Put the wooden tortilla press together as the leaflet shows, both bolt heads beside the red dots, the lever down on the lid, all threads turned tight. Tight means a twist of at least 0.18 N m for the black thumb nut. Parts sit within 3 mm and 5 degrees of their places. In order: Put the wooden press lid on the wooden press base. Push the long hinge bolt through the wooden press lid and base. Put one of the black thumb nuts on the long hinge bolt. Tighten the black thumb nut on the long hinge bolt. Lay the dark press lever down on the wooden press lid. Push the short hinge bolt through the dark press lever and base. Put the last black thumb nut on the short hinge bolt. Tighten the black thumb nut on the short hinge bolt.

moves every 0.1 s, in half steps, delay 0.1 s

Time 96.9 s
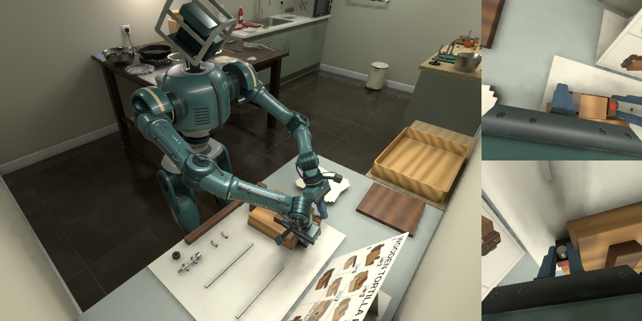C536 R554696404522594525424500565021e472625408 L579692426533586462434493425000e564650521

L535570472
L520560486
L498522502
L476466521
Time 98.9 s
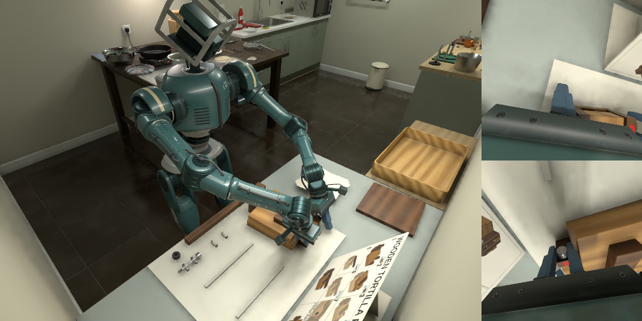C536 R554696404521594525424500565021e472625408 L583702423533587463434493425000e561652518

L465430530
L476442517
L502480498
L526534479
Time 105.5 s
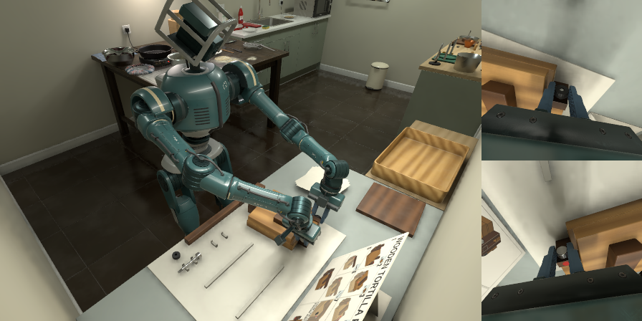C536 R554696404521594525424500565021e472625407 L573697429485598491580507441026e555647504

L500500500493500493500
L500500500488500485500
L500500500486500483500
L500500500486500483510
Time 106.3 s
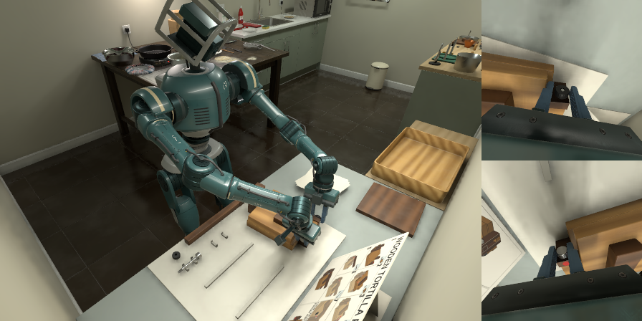C536 R554696404521594525424500565021e472625408 L573697428499598481580489441032e557653511

L500500500505500507500
L500500498512500515500
L500500500514500519500
L500500500512500519500
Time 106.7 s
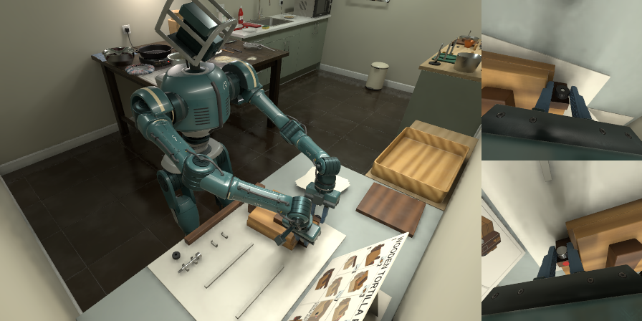C536 R554696404521594525424500565021e472625408 L573697429493599485580496441032e557651509

L502500500507500511500
L500500498
hold
L500502500500500500468
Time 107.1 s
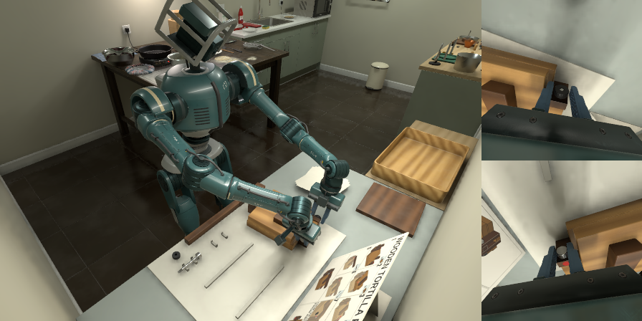C536 R554696404521594525424500565021e472625408 L573697429485598490580507441032e556647504

hold
hold
hold
L500500500500500498500
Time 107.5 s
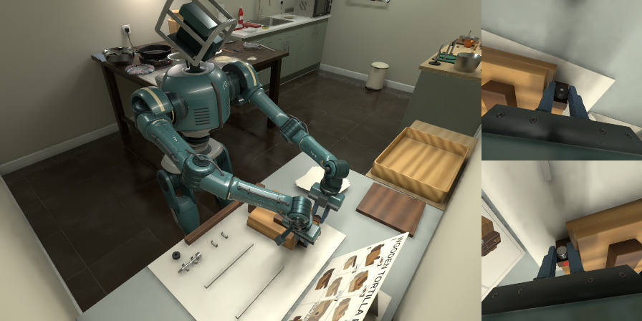C536 R554696404521594525424500565021e472625408 L573697429485598490580507441025e556647504

L500500500495500493500
L500500500490500485500
L500500500486500481500e502532532
L500500500486500481510
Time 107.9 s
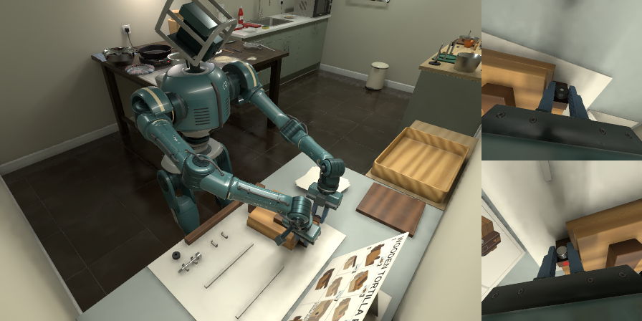C536 R554696404521594525424500565021e472625407 L573697428492599485580498441025e556649507

L500500500493500489507
L500500500
hold
hold
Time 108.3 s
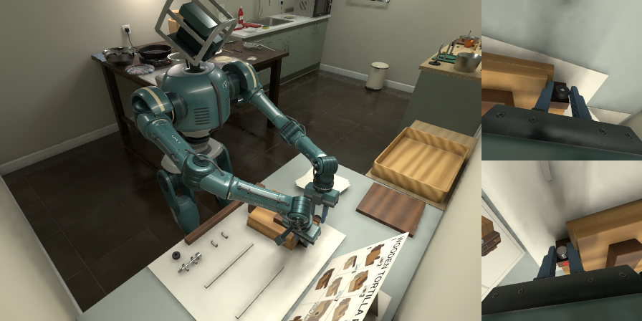C536 R554696404521594525424500565021e472625408 L573697428498598481580490441032e556653511

L500500500505500507500
L500500500510500513500
L500500498507500511500
hold
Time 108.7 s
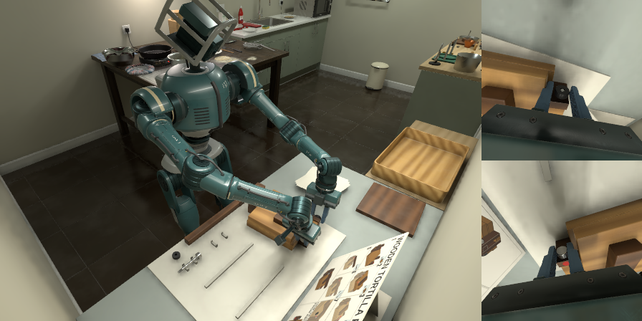C536 R554696404521594525424500565021e472625408 L573697429492599485580497441032e556651509

hold
hold
L502502500507500507500
L500502502512500513468
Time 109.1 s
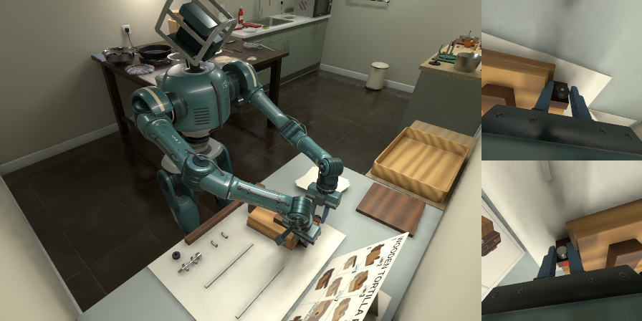C536 R554696404521594525424500565021e472625408 L573697429491599486580499441032e556650508

L498498498507500511500
L500500500
hold
L500500500500500498500
L500500500495500493500
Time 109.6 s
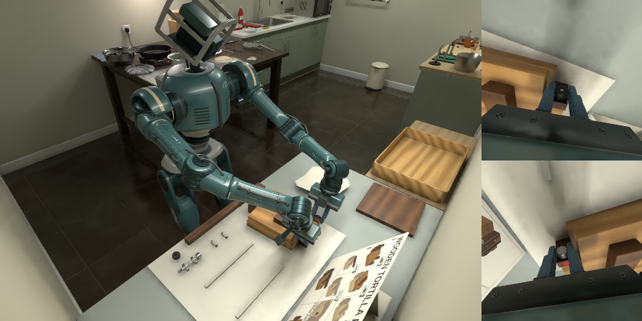C536 R554696404521594525424500565021e472624408 L573697429485598490580506441025e555647504

L500500500488500485500
L500500500486500481500
L500498500486500481510
L500498500491500489507
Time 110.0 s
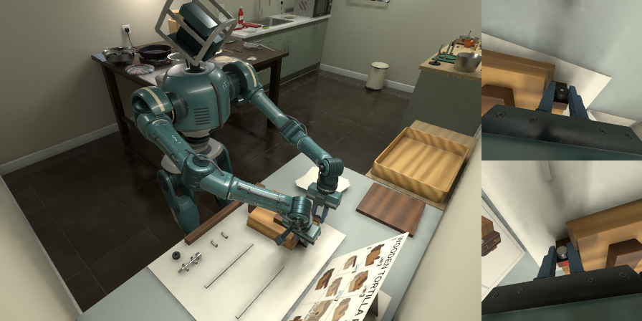C536 R554696404521594525424500565021e472624407 L573697428493598484580496441025e556651509

hold
L500502500500500498500
L500502500500500500500
L500502500505500507500
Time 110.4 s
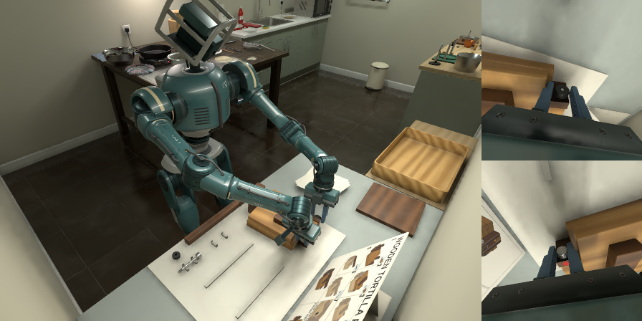C536 R554696404521594525424500565021e472625408 L573697428498598480580489441032e557653511

L500500500512500515500
L500500500514500519500
L500500500514500517500
L500500500509500511500
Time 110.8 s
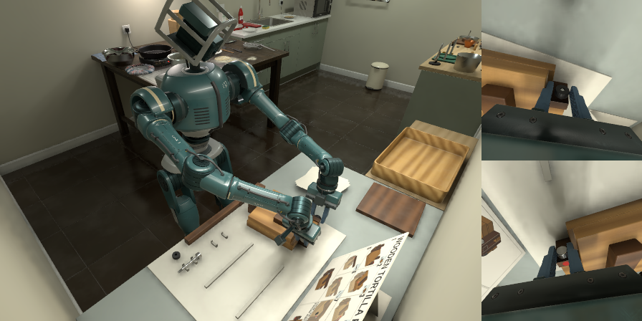C536 R554696404521594525424500565021e472625408 L573697429488599488581503441032e556648505

hold
hold
L500500500500500500468
hold
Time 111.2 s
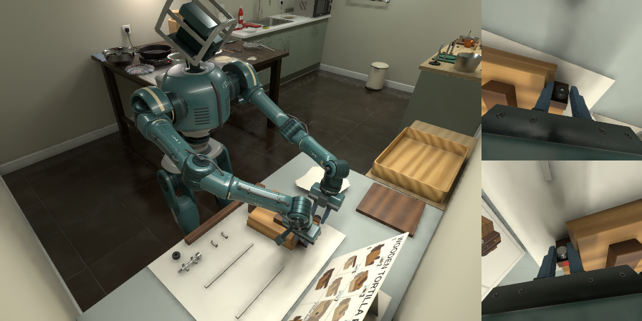C536 R554696404521594525424500565021e472625408 L573697429485598491580507441032e555647504

hold
hold
L500502500500500498500
L500502500495500493500
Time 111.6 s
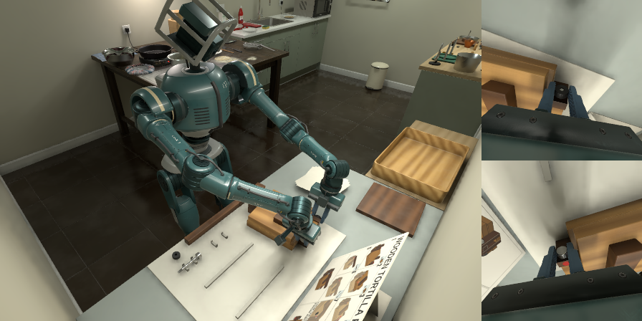C536 R554696404521594525424500565021e472624408 L573697429485598491580507441026e555647504

L500502500488500485500
L500500500486500481500
L500500500486500481500
L498498500491500489500
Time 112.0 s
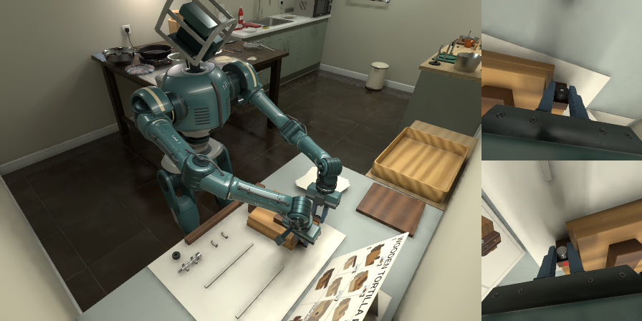C536 R554696404521594525424500565021e472624407 L573697428495598483581494441025e556651509

hold
hold
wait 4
L498498500500500498510
L498498500500500498507
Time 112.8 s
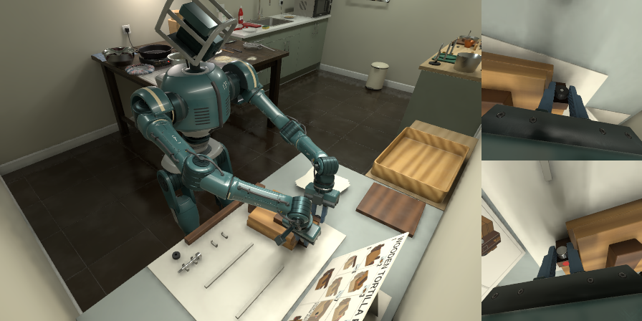C536 R554696404521594525424500565021e472624407 L573697428498598481580490441025e557653511

hold
hold
L500502500502502504500
L500502500507502511500
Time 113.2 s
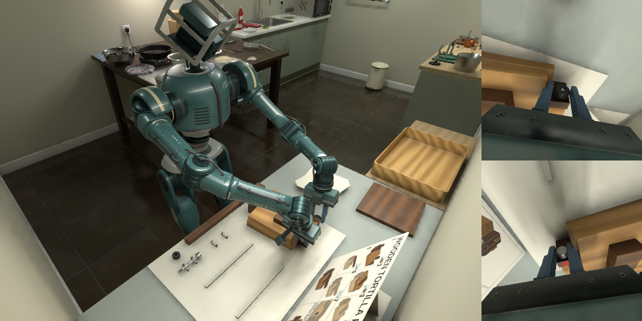C536 R554696404521594525424500565021e472625408 L573697428499598481580490441032e557652511

L500500500512500517500
L500498500514500519500
L500498500512500515500
hold
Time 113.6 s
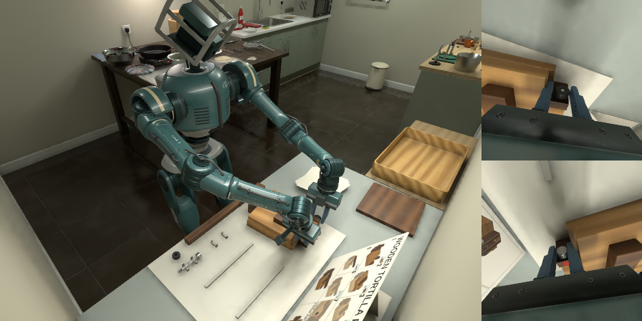C536 R554696404521594525424500565021e472625408 L573697429488599488580502440032e556649506

hold
L500502500500500500500
L500502500500500500468
hold
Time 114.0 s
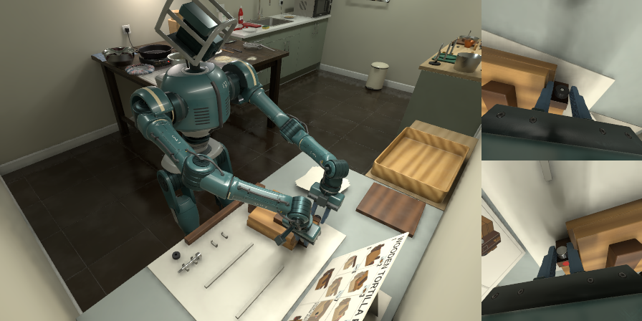C536 R554696404521594525424500565021e472625408 L573697429485598490580506441032e556647504

hold
hold
L500500500498500496500
L500500500493500489500
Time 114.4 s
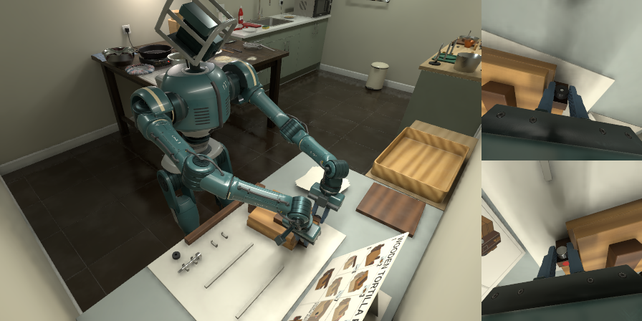C536 R554696404521594525424500565021e472624408 L573697429485598490580506441026e556647504

L500500500488500483500
L500500500484500482500
L500498500488500485500
hold
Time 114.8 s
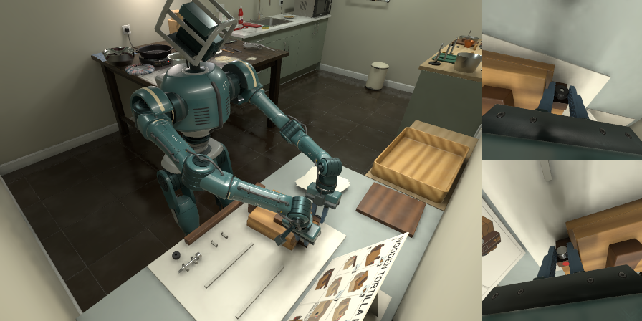C536 R554696404521594525424500565021e472624408 L573697428495598483580493441025e557651510

hold
L498498500498500498500
hold
hold
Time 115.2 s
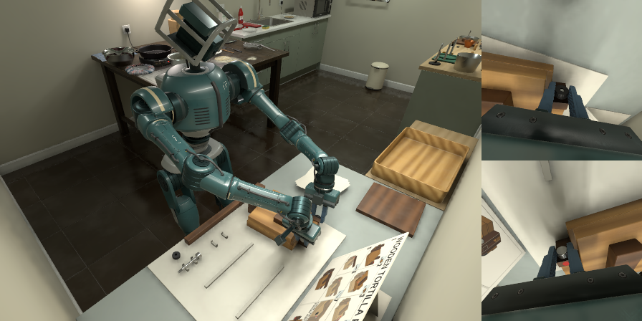C536 R554696404521594525424500565021e472624407 L573697428498598481580490441025e557652511

hold
hold
L498500500505500507500
L496500500510500513500
L496500500509500511500
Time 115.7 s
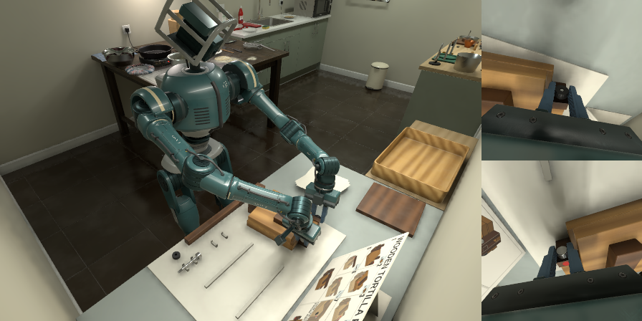C536 R554696404521594525424500565021e472625408 L573697428496598482580493441025e557652511

hold
L498498500
hold
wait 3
L498500500495500494500
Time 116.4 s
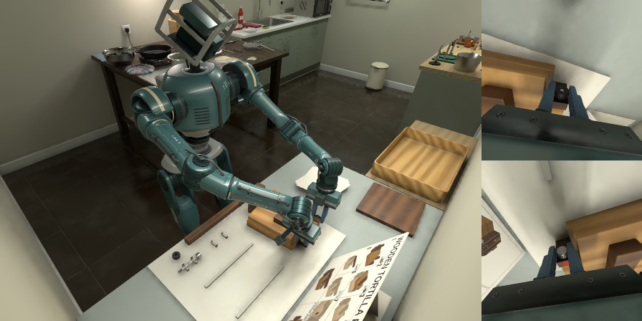C536 R554696404521594525424500565021e472624408 L573697428493599485581497441025e557650508

L498498500490500487500
hold
hold
L498498500498502498500
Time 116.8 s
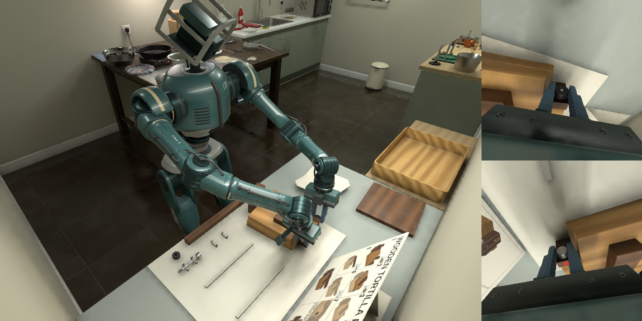C536 R554696404521594525424500565021e472624407 L573697428498598481580490441025e557652511

hold
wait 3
L498498500500500500510
L498498500500500500507
hold
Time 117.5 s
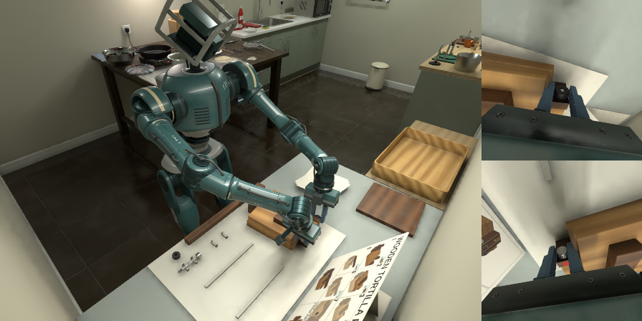C536 R554696404521594525424500565021e472624408 L573697428498598481580490441032e557652511

hold
L500502500502502504500
L500502500507500511500
L500500500512500517500
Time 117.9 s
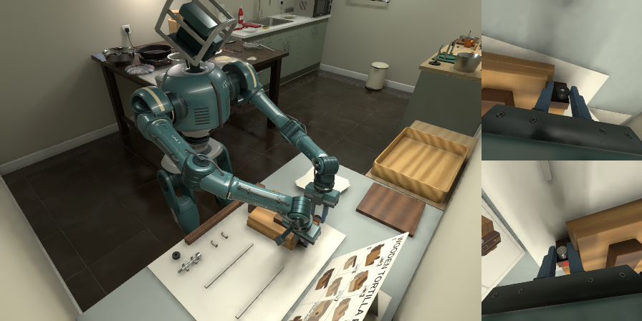C536 R554696404521594525424500565021e472625408 L573697429496598482580492441032e557652511

L500500500514500517500
L500500500512500515500
hold
hold
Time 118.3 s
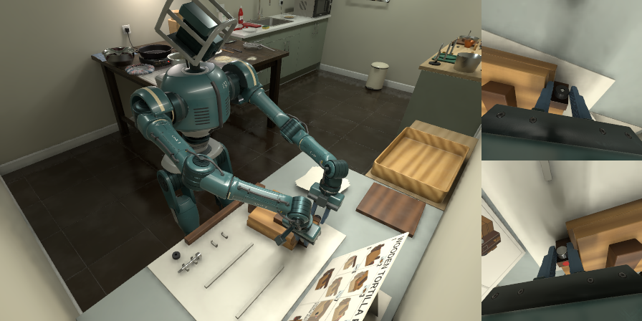C536 R554696404521594525424500565021e472625408 L573697429485598490580507441032e556647505

hold
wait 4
L500500498500500500468
hold
hold
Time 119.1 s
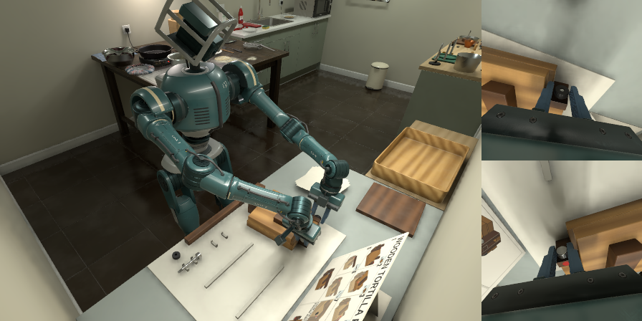C536 R554696404521594525424500565021e472625408 L573697429485598490581507441027e556647504

hold
hold
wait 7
L500500500495500493500
L500500500488500485500
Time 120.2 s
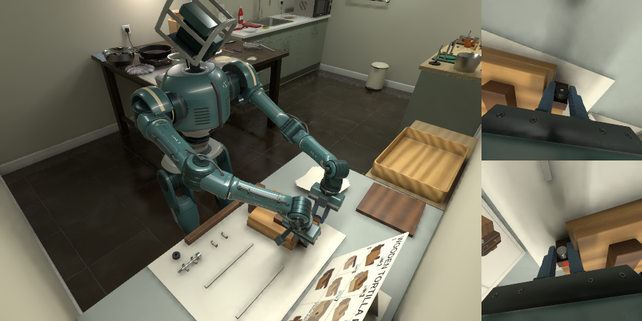C536 R554696404521594525424500565021e472625408 L573697429485598490581506441026e556647504

L500500500486500480500e504536536
L500500500486500481500
L498500500491500489500
hold
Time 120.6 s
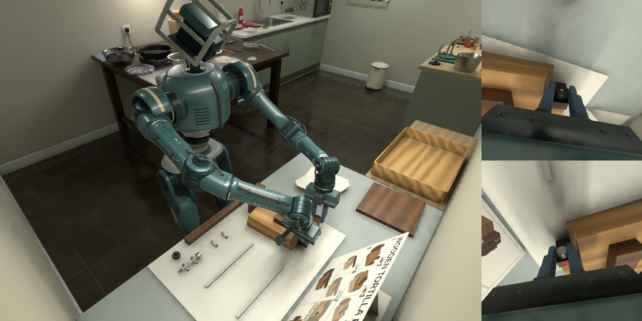C536 R554696404521594525424500565021e472625407 L573697428498598481580491441025e557652510

hold
hold
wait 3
R502500496500502500511 L498500502500500500510
L498500502500500500507
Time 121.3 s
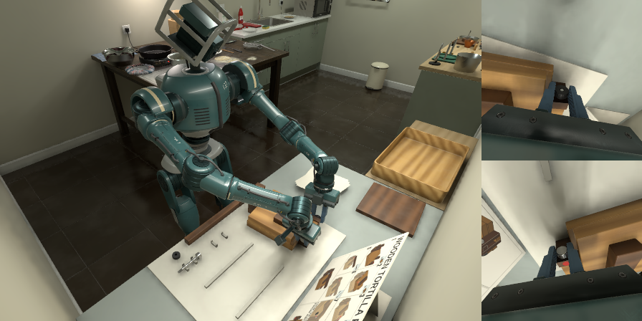C536 R554696404521594525424500565022e472625407 L573697428498598480580490441025e557653511

R500502500500502500500
hold
R498496498 L500496500
R498486496 L500486500
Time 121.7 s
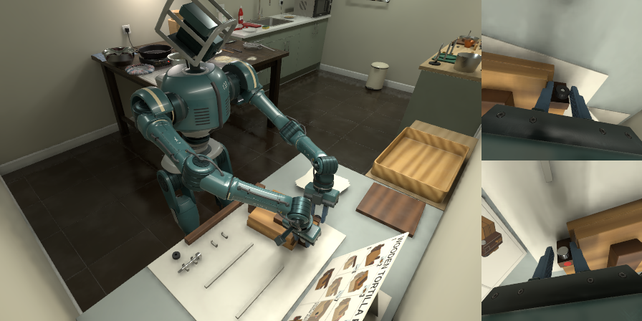C536 R554696403522594525425500566032e472625407 L573697429498598480580490441032e557653511

R495472494 L498472502
R493460495 L498460502
R491446493 L496448502
R493434493 L496434502
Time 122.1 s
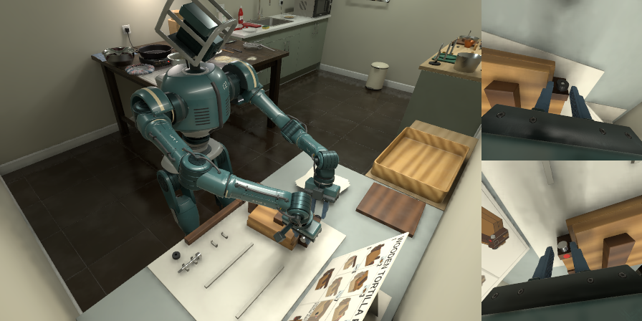C536 R553689402522594525425500566032e470622405 L572691429498598480580489441032e558652511

R496436496e489464489 L498424502
R498448498e497464494 L500420502
R500468500e498478498 L500428500500502500500
R500486500 L500446500
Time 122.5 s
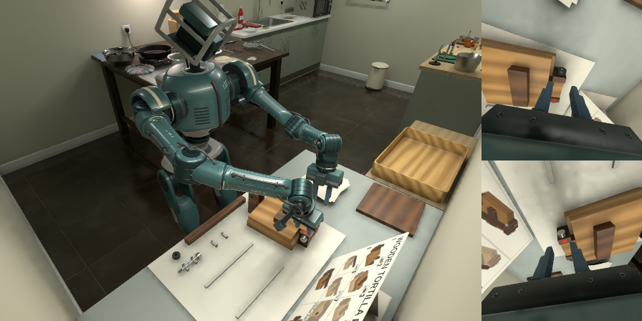C536 R553676401522594525425500566032e467614403 L572674429498598480580489441032e560646510

L500470500
L500484500
hold
hold
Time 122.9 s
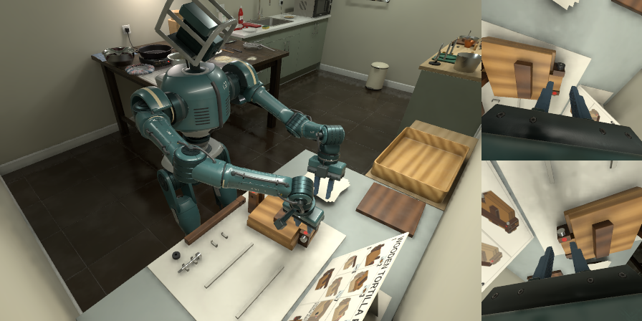C536 R552676401522594525425500566032e467613403 L572668429498598480580489441032e562642508

hold
B498498500
B491493501
B482485502
B472478503
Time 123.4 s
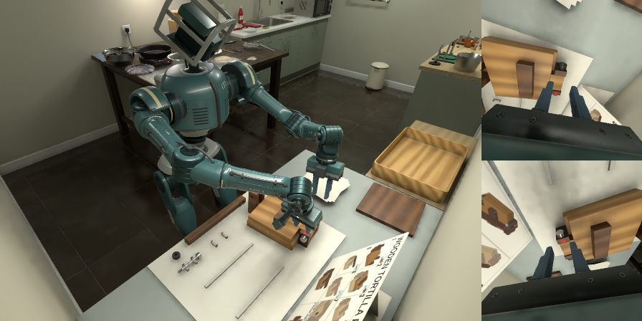C536 R550676401521594525425500566032e466614403 L570669430498598480580490441032e560642509

B465472504
B461469504
B460467504
B461469504
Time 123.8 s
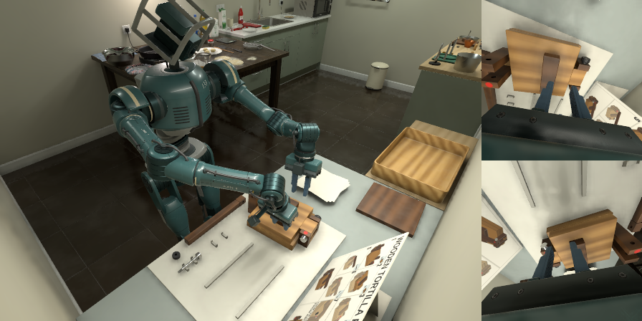C536 R532676404521594525424500565032e449614405 L551668433498598480581489442032e542642511

B464472504
B470476503
L502502500 B479482503
B489490502
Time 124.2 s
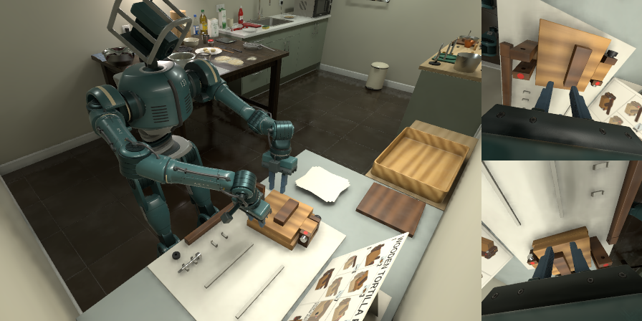C536 R514676407521594525423500564032e431614407 L533668436499598480581489443032e522642514

hold
hold
hold
hold
